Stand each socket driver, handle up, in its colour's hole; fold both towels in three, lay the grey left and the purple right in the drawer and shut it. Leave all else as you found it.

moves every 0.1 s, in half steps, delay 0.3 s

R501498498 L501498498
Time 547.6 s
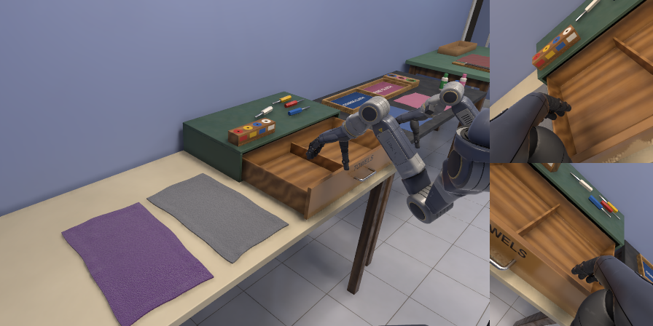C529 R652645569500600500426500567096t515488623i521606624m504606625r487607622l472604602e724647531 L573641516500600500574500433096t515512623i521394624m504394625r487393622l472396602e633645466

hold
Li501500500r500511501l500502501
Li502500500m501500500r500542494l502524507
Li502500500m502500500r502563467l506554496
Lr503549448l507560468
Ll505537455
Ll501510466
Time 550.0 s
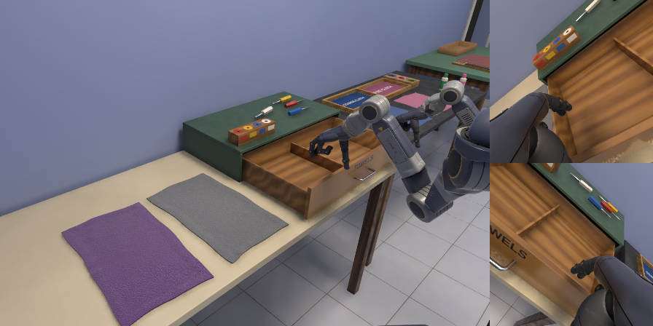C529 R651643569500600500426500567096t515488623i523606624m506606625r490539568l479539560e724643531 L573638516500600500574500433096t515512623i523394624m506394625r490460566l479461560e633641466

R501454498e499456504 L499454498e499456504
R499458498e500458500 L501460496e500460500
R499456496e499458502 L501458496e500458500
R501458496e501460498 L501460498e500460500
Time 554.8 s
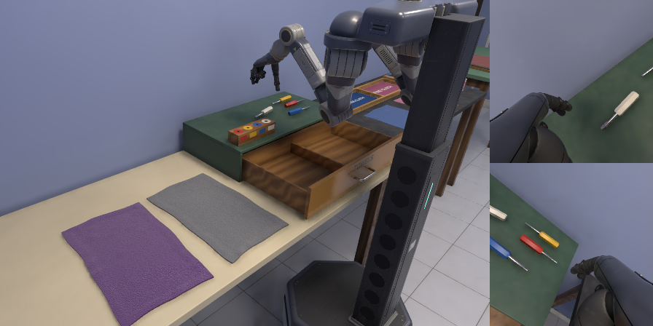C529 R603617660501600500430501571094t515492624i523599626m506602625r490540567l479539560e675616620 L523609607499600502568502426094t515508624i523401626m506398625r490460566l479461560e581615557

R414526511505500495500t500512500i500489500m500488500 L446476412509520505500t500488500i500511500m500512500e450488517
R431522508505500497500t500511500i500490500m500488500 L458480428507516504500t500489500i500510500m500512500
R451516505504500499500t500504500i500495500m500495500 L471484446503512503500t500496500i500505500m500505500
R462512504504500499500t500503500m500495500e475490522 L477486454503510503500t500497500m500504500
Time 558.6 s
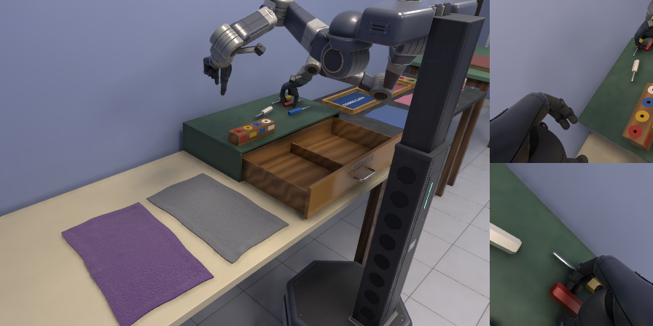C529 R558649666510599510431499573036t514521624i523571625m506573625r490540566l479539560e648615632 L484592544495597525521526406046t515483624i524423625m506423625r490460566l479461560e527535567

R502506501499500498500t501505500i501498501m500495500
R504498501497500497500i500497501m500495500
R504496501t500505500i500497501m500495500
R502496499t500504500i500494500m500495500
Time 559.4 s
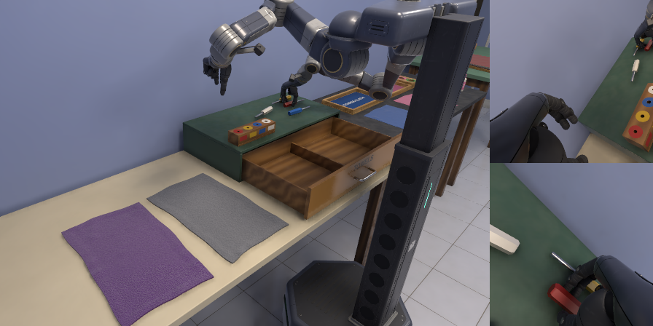C529 R558648667511599509431501573021t515528624i524564626m506564626r490540566l479539560e647615632 L484592544495597525520525405046t515483624i524422625m506423625r490460566l479461560e527535567

Rt500507498i499497498m500498498r500500499l500500499
Rt501513497i499495498m500496498r500500497l500500497
Rt501515496i499494498m500495498l501500497
Rt501513497m500494498r500500497
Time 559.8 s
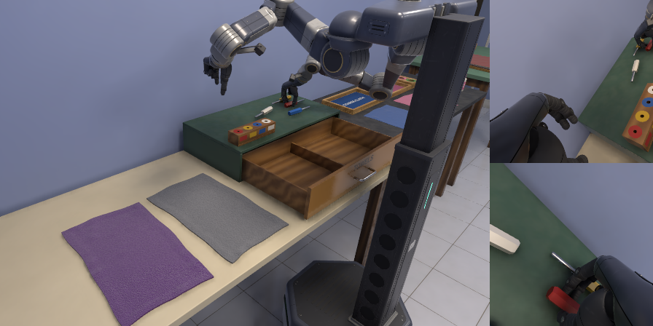C529 R558648667511599509431501573020t515527624i524562625m506563625r490540566l479539559e647615632 L484592544495597525521525405046t515483624i524422625m506423625r490460566l479461560e527535567

Ri499492498r500500497l501501498
Rl500500498
Rt502513496r500500497l500500498
R502484499l500500498
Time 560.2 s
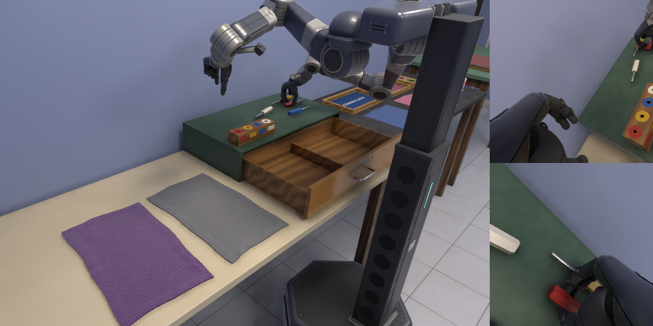C529 R558648667511599509431501573018t515529624i524562625m506563625r490540562l479540556e647615632 L484592544495597525520525405046t515483624i524422625m506423625r490460566l479461560e527535567

R502462499502502501500r500501497l500501498e495484517
R494438490499502504500e491478525
R488424476492500508500e482476526
R476428458484496512500r500501499l500501498
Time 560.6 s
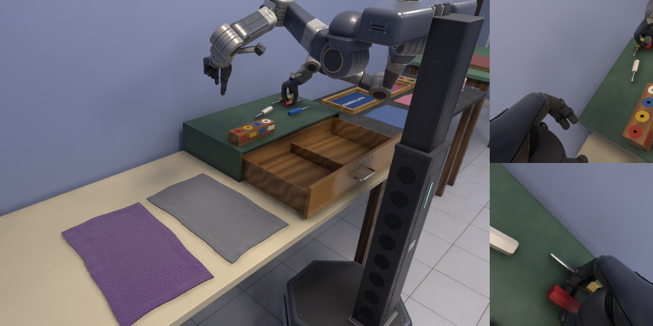C529 R558645667511599509432500573018t515529624i524562626m507562625r490540559l479540553e647613634 L484592544495597525520525405046t515483624i524423625m506423625r490460566l479461560e527535567

R465448438478494519500
R460466429473496522500
R458476426471496523500r499501499
R457480424471494523500e482512484
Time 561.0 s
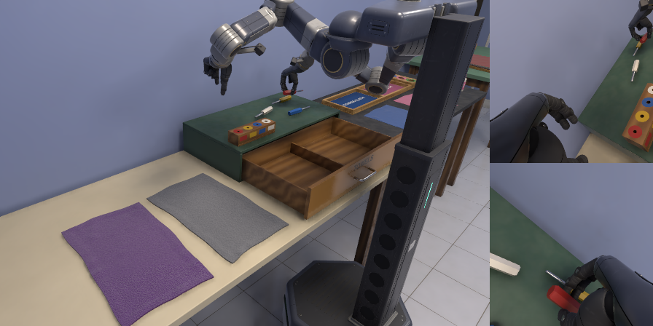C529 R553631658501600499430502572018t515529624i524562626m507562625r490542557l478541551e643611637 L484592544495597525521525405046t515483624i524422625m506423625r490460566l479461560e527535567

R457480424473494524500e483512485
R457480424473496524500e485516481
R456482426471496523500e484518477
R456482426471494523500e484518475
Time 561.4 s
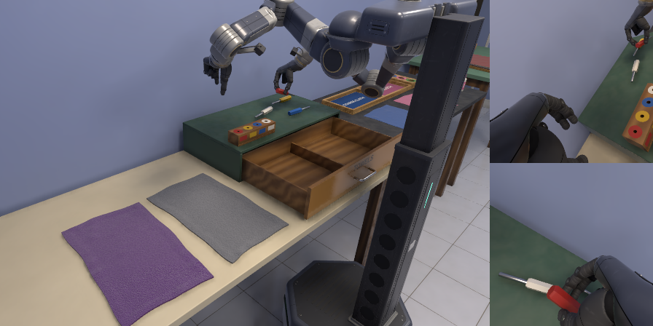C529 R541625638482595474427505568018t515529624i524562626m507562625r490542556l478541551e639614633 L484592544495597525520525405046t515483624i524422625m506423625r490460566l479461560e527535567

R456482426472494525500e487520473
R457484424472496525500e487520473
R457484424471496523500e487518472
R457482424471494523500e485516471
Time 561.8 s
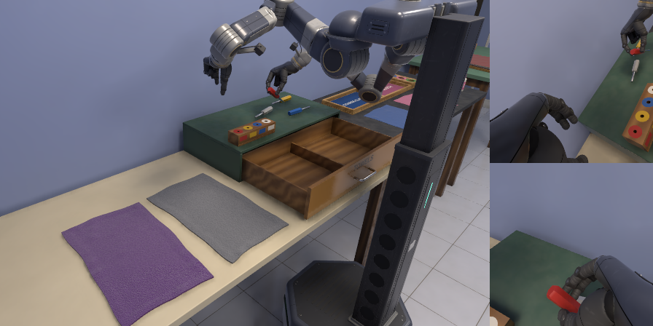C529 R532622623470585456423506564018t515529624i524562626m507562625r490542556l478541551e636618628 L484592544495597525521525405046t515483624i524423625m506423625r490460566l479461560e527535567

R455484423473494524500e488516470
R454484425472496525500e488516470
R456484426470496525500e487514472
R457484424471496523500
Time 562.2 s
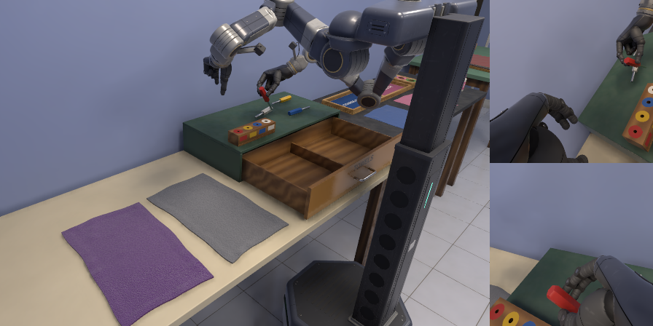C529 R520617603457564436419505559018t515529624i524562626m507562625r490542556l478541551e633621622 L484592544495597525520525405046t515483624i524422625m506423625r490460566l479461560e527535567

R455484423473496524500
R455484423472496525500
R455486423470496525500
R458492426473496522500
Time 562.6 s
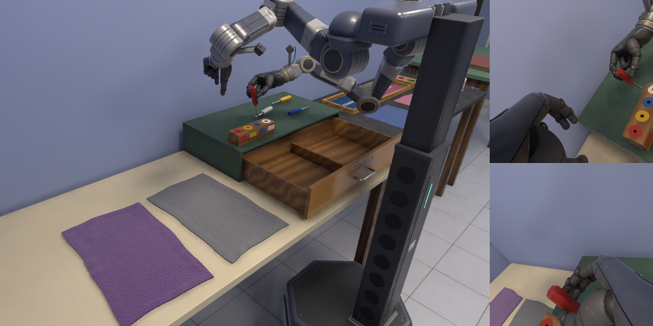C529 R509613586451540423417503555018t515529624i524562626m507562625r490542556l478541551e629624616 L484592544495597525521525405046t515483624i524422625m506423625r490460566l479461560e527535567

R464504436478496521500
R476516458484498514500
R491528481492500506500e494496507
R499522496
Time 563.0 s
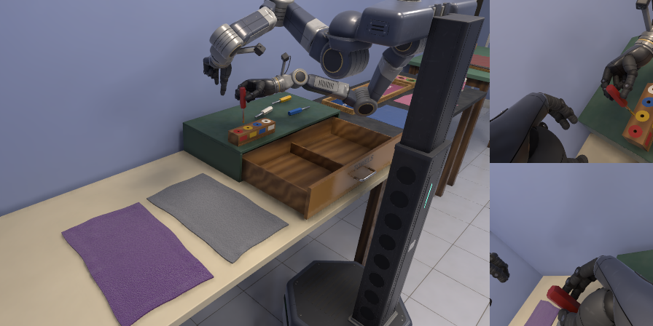C529 R501611572449519416414501552018t515529624i524562626m507562625r490542556l478541551e624624611 L484592544495597525521525405046t515483624i524422625m506423625r490460566l479461560e527535567

R502510501
Rt503513497
L502498499
hold
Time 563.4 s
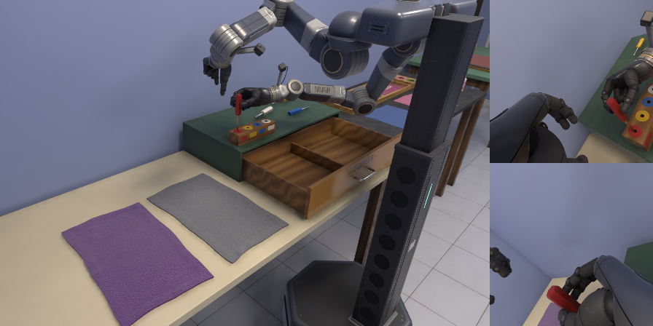C529 R499615570449514415414500552018t515529624i524562626m507562625r490542556l478541551e623624612 L484592544495597525521525405046t515483624i524422625m506423625r490460566l479461560e527535567

hold
hold
R504496499
R504496499499500502500
hold
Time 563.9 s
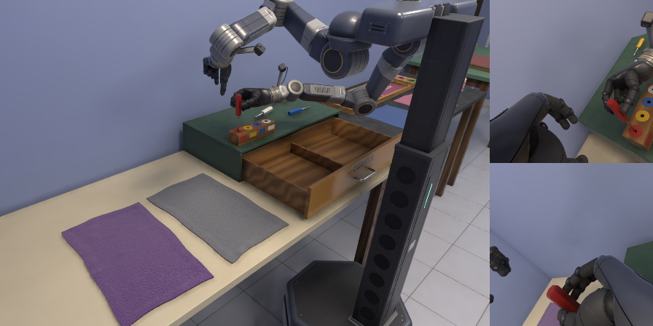C529 R499616569449514415414500552018t516529624i524562626m507562625r490542556l478541551e623624612 L484592544495597525521525406046t515483624i524423625m506423625r490460566l479461560e527535567

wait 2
R504498501
R506500502
R506502500
R506502500
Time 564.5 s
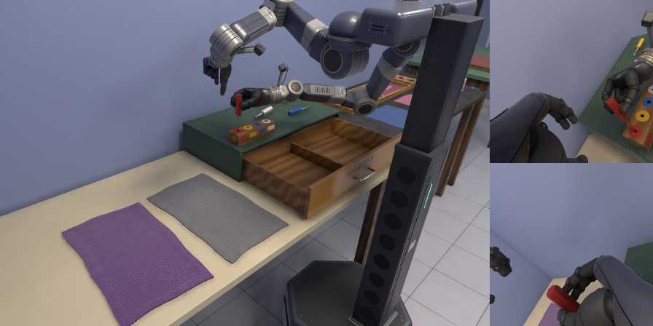C529 R499615570449514415414500552018t516529624i524562626m507562625r490542556l478541551e624624612 L484592544495597525521525406046t515483624i524423625m506423625r490460566l479461560e527535567

R504504499
R502506499
R502508499
R502508499
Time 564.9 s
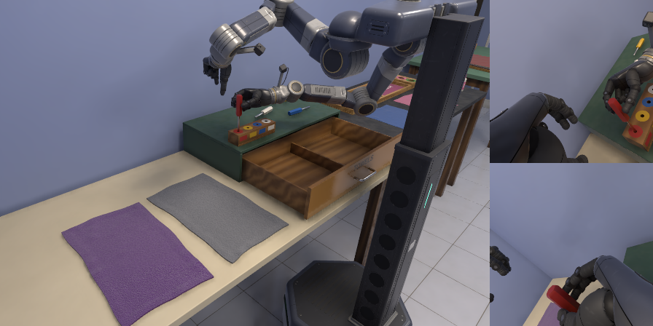C529 R500616570449514415414500552018t516529624i524562626m507562625r490542556l478541551e624625612 L484592544495597525521525406046t515483624i524423625m506423625r490460566l479461560e527535567

R504510501
R504510501
R502508501
R502508499
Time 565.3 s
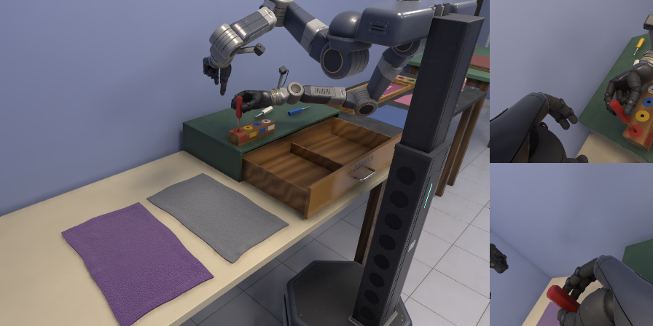C529 R499618570449514415414500552018t516529624i524562626m507562625r490542556l478541551e625625612 L484592544495597525521525406046t515483624i524422625m506423625r490460566l479461560e527535567

R502510499
R504510499
R504508499
R502508499
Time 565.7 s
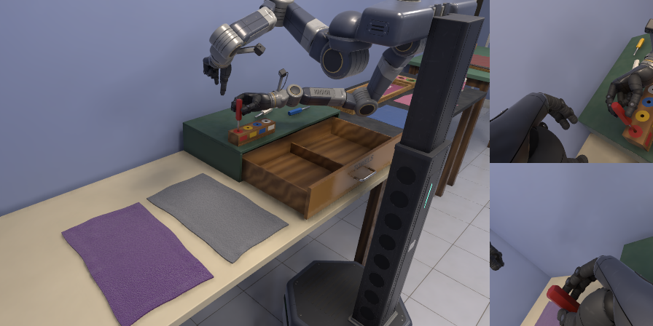C529 R499621570449514415414500552018t516529624i524562626m507562625r490542556l478541551e625625611 L484592544495597525521525406046t515483624i524422625m506423625r490460566l479461560e527535567

R502510499
R504510499
R504510501
R502508501
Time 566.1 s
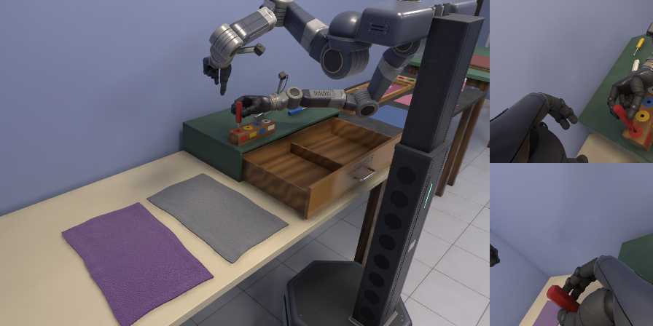C529 R499623570449514415414500552018t516529624i524562626m507562625r490542556l478541551e625625610 L484592544495597525521525406046t515483624i524422625m506423625r490460566l479461560e527535567

R502508499
hold
R504504499t500513497
hold
